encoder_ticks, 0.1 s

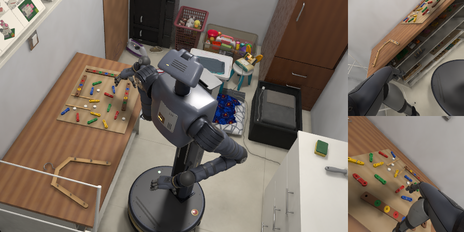R joints -9 1 121 118 47 -108 -57, -25 -549 112, 2 -1 -100, 74 -67 2, 96, tips 15 -12 123, 24 105 124, 6 106 125, -10 40 66, -21 39 60. L joints -45 10 -2 140 35 -71 -55, 199 137 35, 0 0 -100, -50 86 0, 96, tips 15 12 123, 21 -106 124, 4 -106 125, -13 -107 122, -28 -104 102. Torso joints 732. Base. Camera 870 747 1622, -49 -46 -74, -77 63 11
1946,2065,3429,3392,2584,819,1398,96,15,-12,123,24,105,124,6,106,125,-10,40,66,-21,39,60,1532,2163,2024,3637,2449,1241,1423,96,15,12,123,21,-106,124,4,-106,125,-13,-107,122,-28,-104,102,732,0,0,2048

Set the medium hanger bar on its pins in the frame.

1943,2063,3430,3395,2576,821,1396,96,15,-12,123,24,105,124,5,106,125,-10,40,66,-21,39,60,1532,2163,2024,3637,2449,1241,1423,96,15,12,123,21,-106,124,4,-106,125,-13,-107,122,-28,-104,102,732,0,0,2048
